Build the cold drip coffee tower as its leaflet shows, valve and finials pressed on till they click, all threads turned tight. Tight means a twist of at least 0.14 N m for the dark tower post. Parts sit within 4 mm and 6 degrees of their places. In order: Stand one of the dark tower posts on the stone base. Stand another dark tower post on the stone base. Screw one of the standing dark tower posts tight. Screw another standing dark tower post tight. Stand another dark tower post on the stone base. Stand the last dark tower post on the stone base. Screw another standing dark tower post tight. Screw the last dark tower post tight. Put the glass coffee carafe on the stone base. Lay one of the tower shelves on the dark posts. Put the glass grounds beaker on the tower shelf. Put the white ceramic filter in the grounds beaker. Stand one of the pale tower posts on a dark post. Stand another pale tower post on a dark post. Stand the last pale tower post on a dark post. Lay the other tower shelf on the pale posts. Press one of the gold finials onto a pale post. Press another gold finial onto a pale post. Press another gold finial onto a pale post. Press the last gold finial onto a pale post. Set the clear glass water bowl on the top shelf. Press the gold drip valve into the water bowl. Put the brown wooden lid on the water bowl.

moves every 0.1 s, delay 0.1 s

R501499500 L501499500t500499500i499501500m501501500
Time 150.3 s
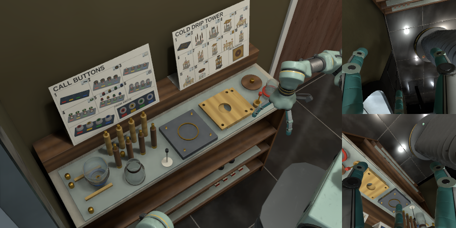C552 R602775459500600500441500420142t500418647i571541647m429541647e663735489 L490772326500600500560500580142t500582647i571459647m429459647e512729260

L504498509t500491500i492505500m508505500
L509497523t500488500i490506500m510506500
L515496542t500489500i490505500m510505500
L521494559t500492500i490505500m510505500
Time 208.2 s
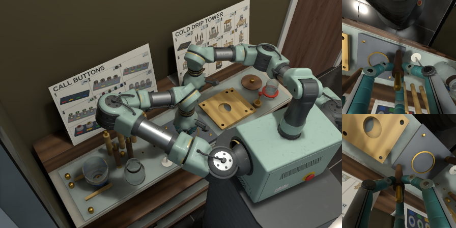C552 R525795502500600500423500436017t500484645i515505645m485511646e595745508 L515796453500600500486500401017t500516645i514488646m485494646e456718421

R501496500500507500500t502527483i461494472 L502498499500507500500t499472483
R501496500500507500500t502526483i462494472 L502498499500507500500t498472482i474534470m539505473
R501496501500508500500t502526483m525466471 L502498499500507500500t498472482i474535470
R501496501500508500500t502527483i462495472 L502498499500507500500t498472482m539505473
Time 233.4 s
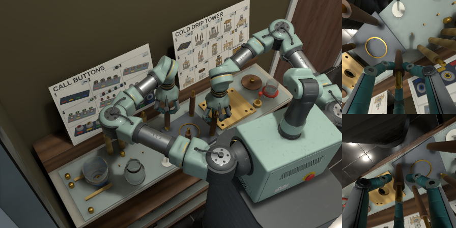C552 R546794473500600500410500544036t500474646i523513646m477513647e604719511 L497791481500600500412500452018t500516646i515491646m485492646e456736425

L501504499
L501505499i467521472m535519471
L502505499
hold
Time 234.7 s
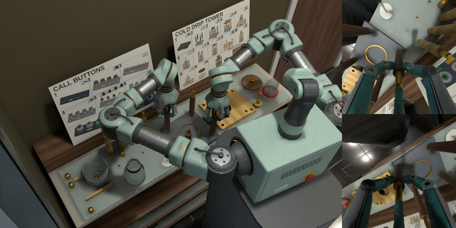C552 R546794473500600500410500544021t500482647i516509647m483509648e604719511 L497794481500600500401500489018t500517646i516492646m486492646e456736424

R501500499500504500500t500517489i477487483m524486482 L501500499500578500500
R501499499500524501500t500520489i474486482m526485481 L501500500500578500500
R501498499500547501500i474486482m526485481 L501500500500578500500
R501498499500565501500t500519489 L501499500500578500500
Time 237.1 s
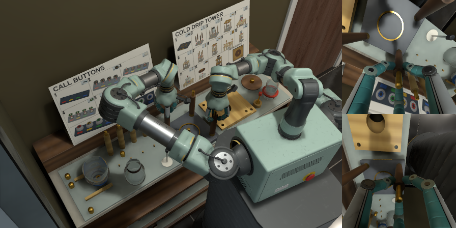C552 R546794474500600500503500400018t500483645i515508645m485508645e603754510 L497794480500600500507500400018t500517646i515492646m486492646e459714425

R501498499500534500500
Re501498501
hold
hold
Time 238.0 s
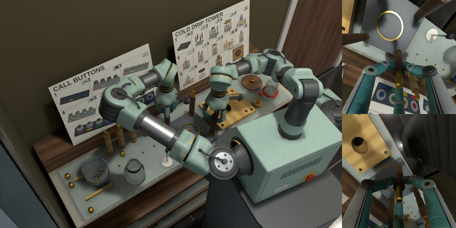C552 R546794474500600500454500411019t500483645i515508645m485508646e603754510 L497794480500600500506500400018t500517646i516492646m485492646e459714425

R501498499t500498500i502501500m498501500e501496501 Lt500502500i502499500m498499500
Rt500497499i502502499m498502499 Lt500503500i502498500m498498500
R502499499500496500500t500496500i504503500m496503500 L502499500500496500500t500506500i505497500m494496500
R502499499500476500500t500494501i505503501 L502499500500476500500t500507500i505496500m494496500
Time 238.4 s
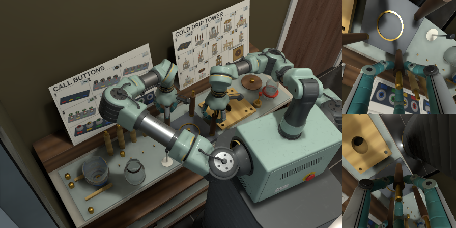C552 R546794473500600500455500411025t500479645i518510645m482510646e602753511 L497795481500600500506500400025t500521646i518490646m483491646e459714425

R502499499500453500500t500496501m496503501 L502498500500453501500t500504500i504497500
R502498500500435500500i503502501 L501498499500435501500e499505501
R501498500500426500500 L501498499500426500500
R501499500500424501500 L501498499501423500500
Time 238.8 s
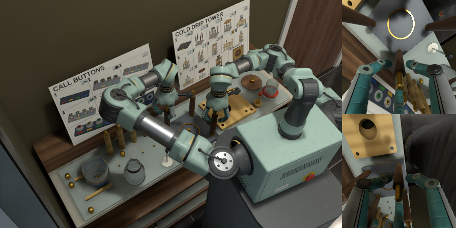C552 R546794473500600500502500400035t500474646i522513646m478513646e603749512 L497795481500600500552500415037t500526646i523487646m477487646e459716425

R501499499500423501500t500499501 L502499499500422500500
R501499499500422500500 L501499499500422500500
R502498499500422500500 L502499499500422500500
R502498499500422500500 L501498499500422500500
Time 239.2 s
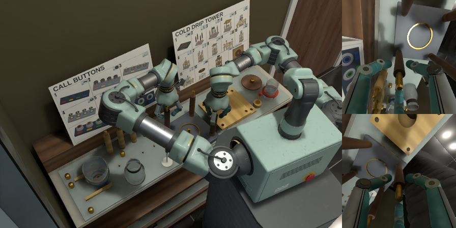C552 R546794473500600500577500436036t500473647i523513647m478513646e604740513 L497795481500600500599500484037t500526646i523487646m477487646e458718425

R501498500500422500500 L501499499500422500500
R501499500500422500500e502480500 L501499499500422500500
R501499500500422500500 L502499500500422501500
R502499499500422500500 L502499500500422501500
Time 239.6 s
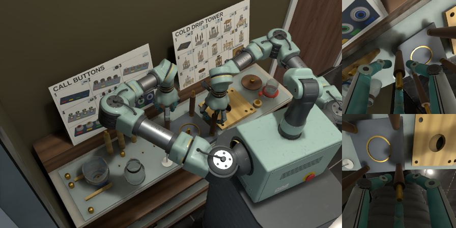C552 R546794473500600500599500516036t500473647i523513647m478513646e604731512 L497795480501600500577500564037t500526646i523487646m477487646e457722424

R501498499500422500500 L502498500500422501500
R502499499500422500500 L501498499500422500500
R501498499500422500500 L501498499500422500500
R501499499500422500500 L501499499500422500500
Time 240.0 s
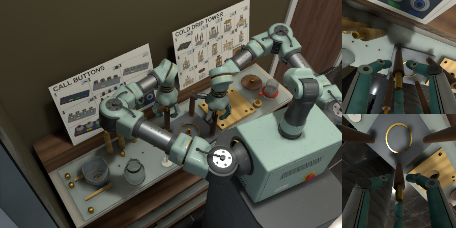C552 R546794473500600500552500585036t500473647i523513647m478513646e604724512 L497795481500600500502500600037t500526646i523487646m477487646e456726424

R501499499500422500500e501486498 L502499499500422500500
R501499500500422500500 L501499499500422500500e499512500
R502499500500422500500 L501499499500422500500
R502498500500422500500 L501499500500422500500
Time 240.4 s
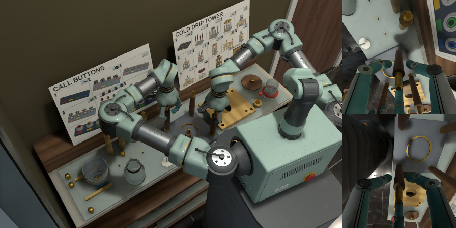C552 R546794473500600500470500595036t500473647i523513647m478513646e603719510 L497795481500600500426500567037t500526646i523487646m477487646e456731424

R502498499500425500500 L502499500500422500500
R501498499500445500500 L502498500500422501500
L502498499500426500500
R501499500 L502498499500446500500
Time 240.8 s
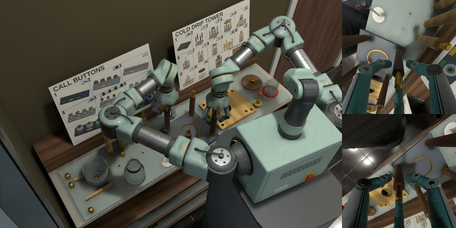C552 R546794473500600500413500549036t500473647i523513647m478513646e603714509 L497795481500600500401500488037t500526646i523487646m477487646e455735424

L501499499500469500500
R501499500500499500500
hold
hold
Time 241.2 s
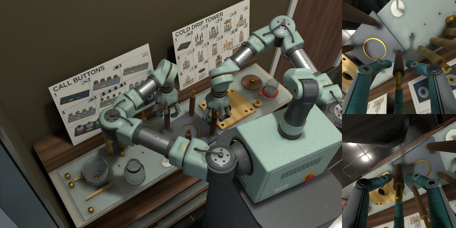C552 R546794473500600500410500544036t500473647i523513647m478513646e603713509 L497795481500600500412500452037t500526646i523487646m477487646e455738424

hold
Rt500509500i493496500m507496500 Lt500492500i493504500m507504500
R502499499t500513500i490494500m510494500 Lt500489500i490506500m510506500
Rt500512500i490494500m510494500 L502498500500499500500t500489500i490506500m510506500
Rt500507496i491495495m509495495 Lt500496499i495503498m506503498
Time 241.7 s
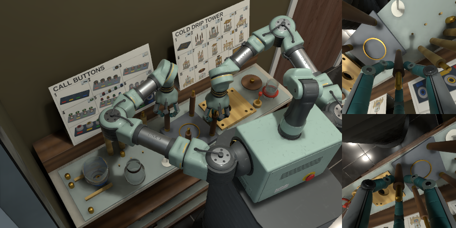C552 R546794473500600500410500544022t500482648i517509647m483510647e603713509 L497795481500600500412500452022t500519647i517490647m483491647e455738424

Rt500517489i479488485m521487485 Lt500489494i485509491m515508491
R501500499500503500500t500520487i475486482m525485481 L501499500500504500500t500481488i476514483m523513483
R501498499500524500500t500517490i479488486m522487485 L501498499500524500500t500480488i475514482m523513483
R501498499500547500500t500519490i477487485m523486485 L501498499500547500500t500479488i473515481m525514482
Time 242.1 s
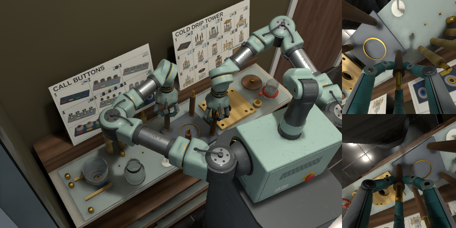C552 R546794473500600500411500546018t500483646i515508646m485509646e603714509 L497795481500600500411500453019t500517646i516491646m485492646e456738424

R501498499500566500500i477487484m523486484 L501497499501565500500t500479488i473516481m526514482
R501498499500574500500t500519489e503517506 L501497500501573500500t500478488i473517480m527514481
R501498499500577501500t500522487i473485480m527484480 L501497500501576500500t500476485i470519476m530516477
R502498499500578501500t500524485i471483477m530482477 L502497500500576501500t500473483i468520473m533517474
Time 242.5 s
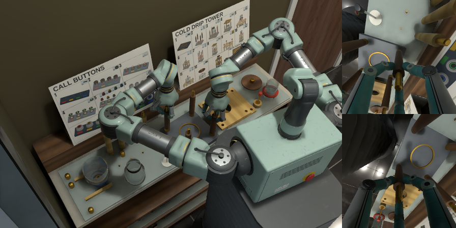C552 R546794473500600500460500591018t500483646i515508646m485509646e603717510 L497795481501600500402501519018t500517645i515490646m485492646e455735424

R502498499500579500500t500527483i468482474m532480473 L502497500500577501500
R502498499500579500500 L501497499500577500500i468521473
R501498499500579500500 L501497499500577500500
R501498499500578500500e502521504 L501497499500576500500
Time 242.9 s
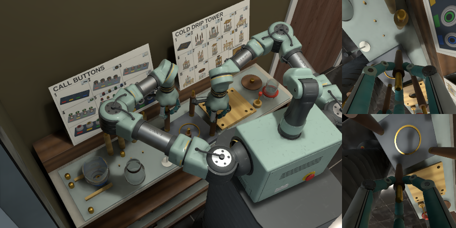C552 R546794473500600500543500590018t500483645i515508645m485509645e604722511 L497795481500600500449500586018t500516645i515490646m485492645e456730424

R501498499500578500500 L501497499501576500500
R502498499500578500500 L501497499501577500500
R502498499500578500500 L501497499500577500500
R502498499500578500500e501526502 L501497500500577500500
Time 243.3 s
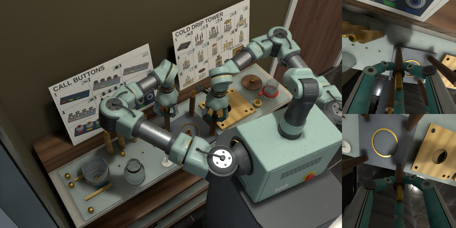C552 R546794474500600500597500526018t500483645i515508645m485509645e604729512 L497795481500600500530500595018t500516645i515490646m485492646e456726424

R502498499500578500500 L500497500500577500500
R502498499500578500500 L500497500500577500500
R502498499500579500500 L500497500501577500500
R502498499500579500500 L501497500501576500500
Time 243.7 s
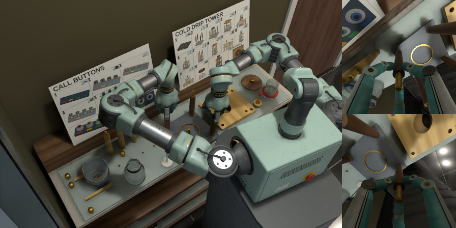C552 R546794474500600500583500444018t500483646i515508645m485509645e604737513 L497795480500600499591500541018t500517645i515491646m485493645e457722425

R501498499500578500500 L501497500501576500500
R501498498500578500500e499527498 L501497500500577500500
R501498498500578500500 L501497500500577500500
R501498498500574500500 L501497501500577500500
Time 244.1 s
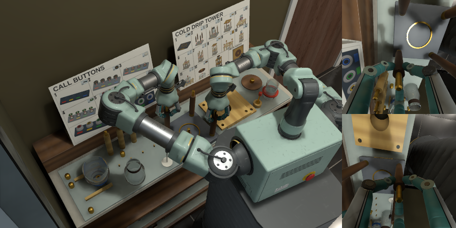C552 R546794474500600500511500401018t500483645i515508645m485509645e604744512 L497795480500600500591500459018t500517645i515491646m485493645e458719425

R501498499500554500500 L501497500500577500500
R501498499500531500500 L501497500500573500500
L501497500501553500500i469522473m533515474
L501497500501531500500
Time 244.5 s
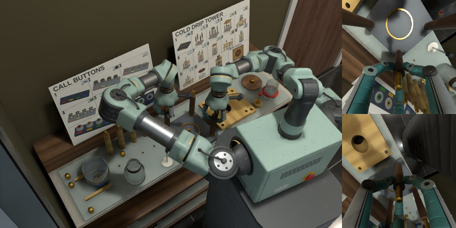C552 R546794474500600500456500410018t500483646i515508645m485509645e603751511 L497795480500600500532500405018t500517645i515491646m485493645e459716425

hold
Rt500524486i470484478m529482477
Rt500526484i468482474m532480474
hold
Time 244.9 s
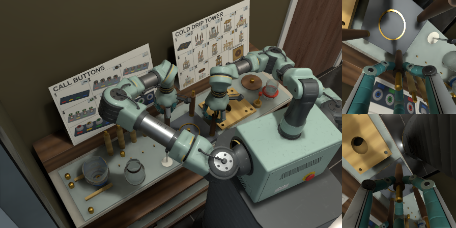C552 R546794474500600500454500411018t500483646i515508645m485509645e603751511 L497795480500600500514500401018t500517645i515491646m486492645e459715425

Rt500514493i482490489m518489489 Lt500486493i482512489m518509490
Rt500501500i499500500m501500500 L502497501500499501500t500499500i499500500m501500500
Rt500499500i501501500m499501500 Lt500501500i501499500m499499500
Rt500498500i502501500m498501500 Lt500502500i502499500m498499500
Rt500497499i502502499m497502499 Lt500502499i503498499m498498499
Rt500495500i505503500m495503500 Lt500505499i505497500m495496500
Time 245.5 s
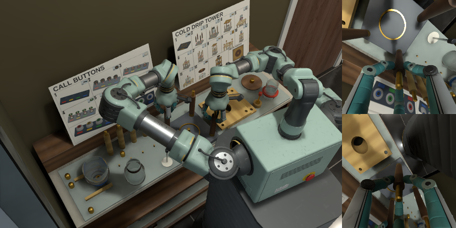C552 R546794473500600500455500411023t500480646i517509646m483510646e603751511 L497795481500600500515500401023t500520646i517490646m483491646e459715425

R502499499500487500500t500494500i505503500e502491502 L501499499500487500500t500506499m495496500
R502499499500465500500i504503501 L501499498500465500500t500505501m496497501
R502498499500443500500m498501501 L501499498500444500500t500502501e499505501
R501498499500430500500 L502499498500431500500
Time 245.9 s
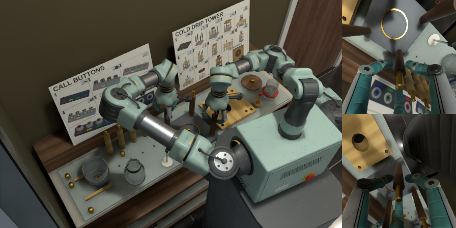C552 R546794473500600500466500406034t500474646i522512646m479512646e603749512 L497795481500600500527500404035t500526646i522488646m479488646e459715425

R501498499500424500500 L502499499500426500500i501499500
R501498500500422501500 L501498500500424500500
R501499500500422501500 L501498500500423500500m499500500
R502499500500422500500 L501499499500423500500
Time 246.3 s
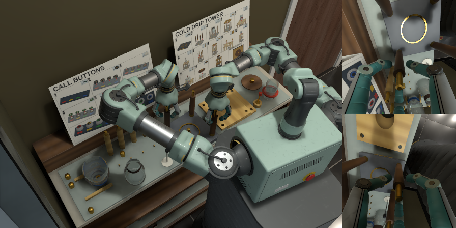C552 R546794473500600500543500410036t500474646i522513646m477513647e604740513 L497795481500600500587500450036t500527646i523487646m478487646e458717425

R502499499500422500500 L501499499500423500500
R501498499500422500500e500480499 L501499499501423500500
R501498499500422500500 L501498499501423500500
R501498500500422500500 L502498499500424500500
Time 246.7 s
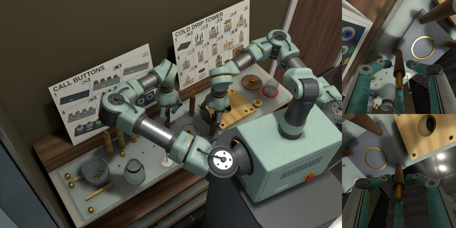C552 R546794473500600500596500474036t500474646i522513646m477513647e604731513 L497795481500600500595500532037t500527646i523487646m477487646e457721425

R502499500500422500500 L502499499500424500500
R502499499500422500500 L502499500500424500500
R501499499500422500500 L501499499500423500500
R501499499500422500500 L501498499500423500500
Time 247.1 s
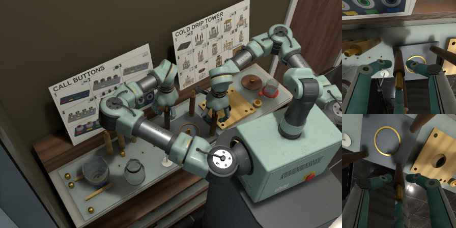C552 R546794473500600500583500556036t500474646i522513646m477513647e604725512 L497795481500600500540500592037t500527646i523487646m477487647e456725424

R501499500500422500500 L501498499500423500500
R501498500500422500500 L501499499500423500500e500512502
R501498500500422500500 L502499500500423500500
R502498499500422500500e500489497 L502499500500423500500
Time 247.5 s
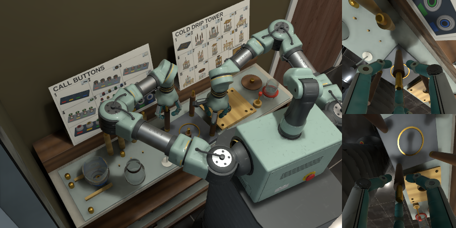C552 R546794473500600500512500599036t500474646i522513646m477513647e603718510 L497795481500600500458500591037t500527646i523487646m477487646e456729424

R501499499500422500500 L502498500500423500500
R502499499500422500500 L501499499499424500500
R501499500500434500500 L501498499500424500500
R501498500500457500500 L501499499500424500500
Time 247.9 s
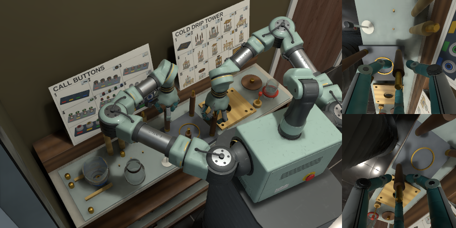C552 R546794473500600500433500574036t500474646i522513646m477513647e603714509 L497795481500600500404500528037t500527646i523487646m477487646e456734424

L501499499500436500500
R501499499 L501499500500458500500
hold
L502498500
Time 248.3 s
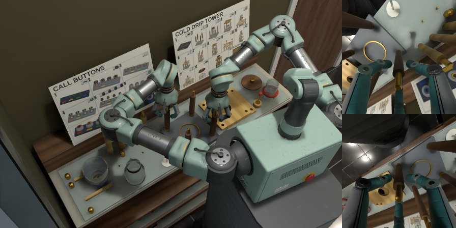C552 R546794473500600500410500544036t500474646i522513646m477513647e603712508 L497795481500600500409500458037t500527646i523487646m477487647e455738424

hold
hold
Rt500503500i497498500m504498500 Lt500496500i497502500m504502500
Rt500511500i490494500m511494500 Lt500488500i490506500m510506500
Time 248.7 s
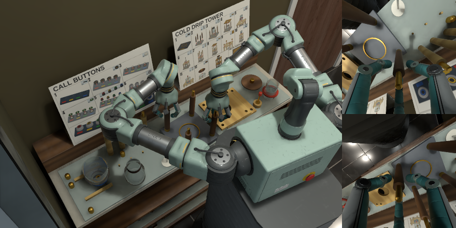C552 R546794473500600500410500544036t500474646i522513646m477513647e603712508 L497795481500600500412500452037t500526646i523487646m477487646e455739424

Ri490494500m511494500 L501499499500499500500t500488500m510506500
Rt500510500i496497500m505497499 Lt500497500i498502500m502501500
Rt500501499i499499499m503498498 Lt500492495i490506494m510505494
R501499499500503500500t500511494i485491491m517490490 L502499499500504500500t500482489i477514484m523513484
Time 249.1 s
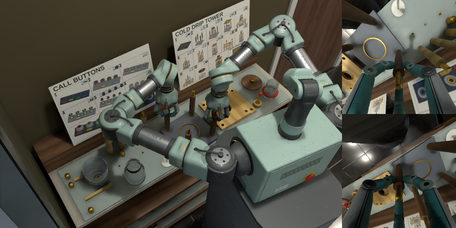C552 R546794473500600500410500544021t500482647i516510647m483510648e603712508 L497795481500600500412500452022t500519647i517490647m484491647e455739424

R501499499500524500500t500521488i473484481m529483480 L501499500500524500500t500473482i467519473m532519473
R501499499500547500500t500528483i466481473m535479471 L502498500500547500500t500479488i474515481m526515482
R502498499500566500500t500528482i466481472m535479470 L502497500500565501500t500482490i477514485m523512485
R502498499500574501500t500525484i469483476m533480474 L502497500500573501500i478515485
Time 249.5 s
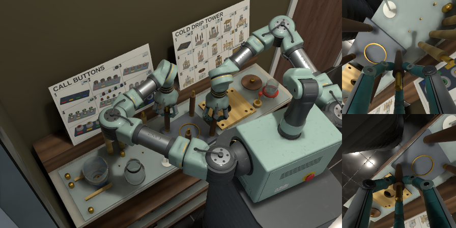C552 R546794473500600500427500568018t500483646i514508646m485509647e603713509 L497795481500600500402500479018t500517645i515490645m485493645e455738424

R502498499500577501500t500527482i466481472m535479470 L501497499500576500500t500479488i475517481m527514481
R501498499500578501500m535478470 L501497499500576500500t500477486i471518478m529515478
R501498499500579500500t500527483e501520505 L501497499500576500500t500474483i469520474m532517474
R501498499500579500500 L501497499500576500500
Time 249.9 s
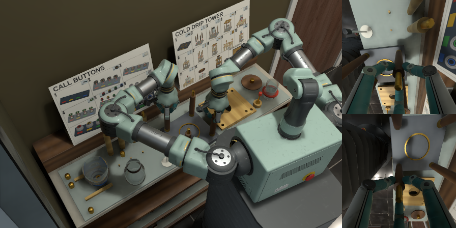C552 R546795473500600500501500600018t500483645i514509646m485509647e603717510 L497795481500600500418500557018t500517645i515490645m485492645e456733424

R502498499499579500500 L501497499500577500500t500475484
R502498499500578501500 L501497499500577500500
R502498499500578500500 L501497499501577500500
R502498499500578500500 L501497499501577500500
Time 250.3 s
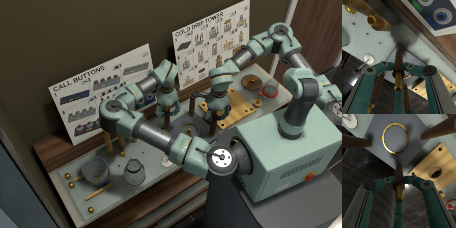C552 R546795474500600500577500564018t500483645i515508646m485509647e604724512 L497795481500600499488501599018t500516645i515490645m485492645e456728424

R501498499500578500500 L501497500501577500500
R501498499500578500500e503525504 L501497500500577500500
R501498499500578500500 L500497500500577500500
R502498499500579500500 L500497500500577500500
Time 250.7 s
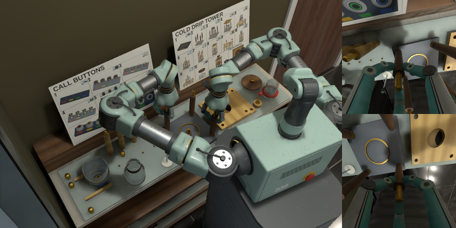C552 R546795474500600500599500484018t500483645i515508646m485509647e604730512 L497795480500600500567500575018t500516645i515490645m485493645e457724424

R502498499500579500500 L500497500501576500500
R501498499500579500500 L500497500501576500500i470521474m533516474
R501498499500578500500 L501497500501577500500
R501498499501578500500 L501497500500577500500
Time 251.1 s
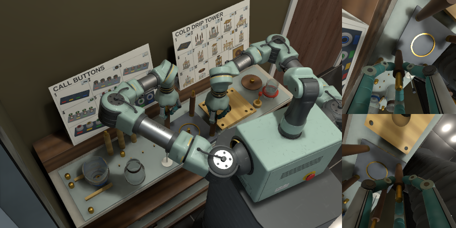C552 R546795474500600499552499414018t500483645i515508646m485509647e604738513 L497796480500600500600500500018t500517645i515491645m485493645e457720425

R501498499501578500500e497527497 L501497501500577500500
R501498499501574500500 L501497501500577500500e506489505
R501498499500554500500 L501497500501577500500
R501498499500531500500 L501497500501573500500
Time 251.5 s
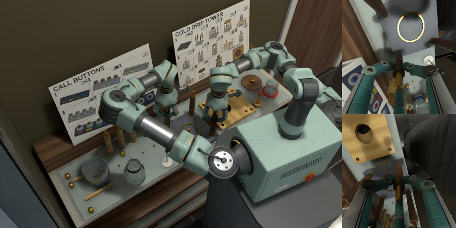C552 R546795474500600500471500404018t500483645i515508646m485509647e604746512 L497796480500600499567499425018t500517645i515491645m485493645e458717425

Rt500525485i468483475m532479474 L501497500501553500500
Rt500520489i474486482m526482481 L502497500500531500500
hold
Rt500520489m526483481
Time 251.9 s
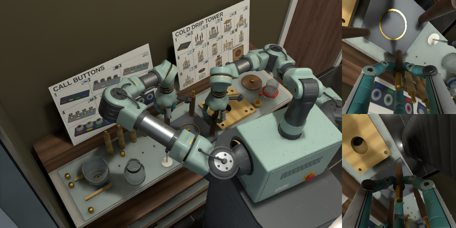C552 R546795473500600500454500411018t500483646i515508646m485509647e603749512 L497796480500600500517500401018t500517645i515491645m485493645e459715425

Li470521475m533515475
Rt500523487i471485479m529481478
Rt500512494i484492491m516490491 Lt500486493i483512490m518508490
Rt500499500i499500500m501500500 Lt500501500i499500500m500501500
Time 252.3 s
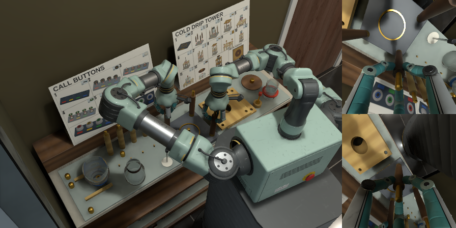C552 R546795473500600500454500411018t500483646i515508646m485509647e603749512 L497796480500600500515500401018t500517645i515491645m485492645e459714425

Rt500498500i501501500m499501500 Lt500501500i501499500m499500500
Rt500498500i502501500m498501500 L502498500500499500500t500502500i502499500m498499500
Rt500497500i503502500m497501500 Lt500502499i503498499m498498499
Rt500494500i506504500m493504500 Lt500504500i504498500m496496500
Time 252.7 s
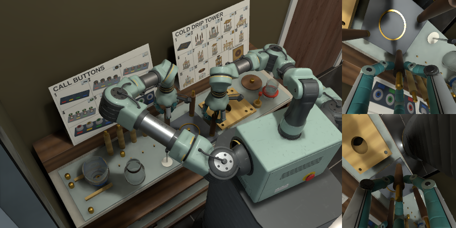C552 R546794473500600500455500411024t500479646i517509647m483510647e603749512 L497795481500600500515500401024t500520646i517490646m482492646e459714425

R502499499500487500500 L501499499500487500500t500506501i504498501m495496501
R502499499500464500500m496502499 L501499499500465500500t500504501i504498501
R502499499500443500500 L501499499500444501500
R501498499500430501500 L501499499500431501500t500501500m499499500
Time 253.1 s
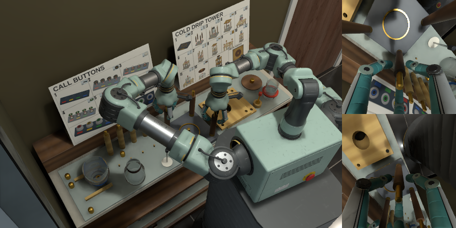C552 R546794473500600500473500404036t500474646i522513647m477513647e603747512 L497795481500600500534500406034t500526646i522487646m478488646e459715425

R501498499500425501500 L501499499500426500500
R501498500500422500500 L501498499500424500500
R501499500500422500500e502477501 L501498499500424500500e498508500
R501499500500422500500 L501498499500423500500
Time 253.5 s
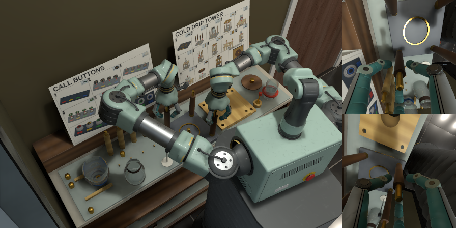C552 R546794473500600500552500415037t500474646i523513647m477513646e604739513 L497795481500600500591500459036t500526646i523487646m477487646e458718425

R502499499500422500500 L501499499500423500500
R502498499500422500500 L502499499500423500500
R502498499500422500500 L502499499500423500500
R501498499500422500500 L502498500500423501500
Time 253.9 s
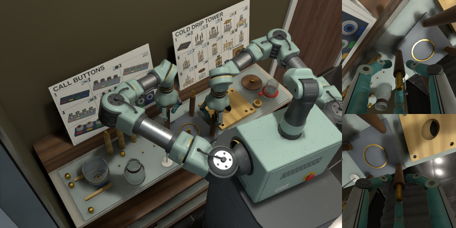C552 R546794473500600500599500484037t500474646i523513647m477513646e604731513 L497795481501600500591500541036t500526646i523487646m477487646e457721424

R501499500500422501500e501482498 L501499500500423501500
R501499500500422500500 L501498499500424501500
R502499500500422500500 L501499499500424500500
R501498499500422500500 L502498499500424500500
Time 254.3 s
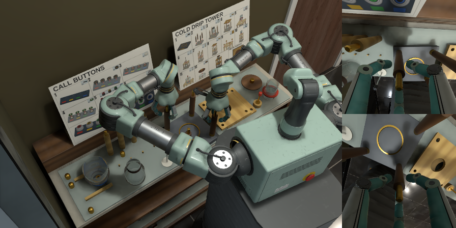C552 R546795473500600500577500564037t500474646i523513647m477513646e604724512 L497795481500600500530500596036t500526646i523487646m477487646e457724424

R501498499500422500500 L502499499500423500500
R501499499500422500500 L501498500500423500500
R501499500500422500500e499488497 L501499500500423500500
R502499500500422500500 L501499500500423500500
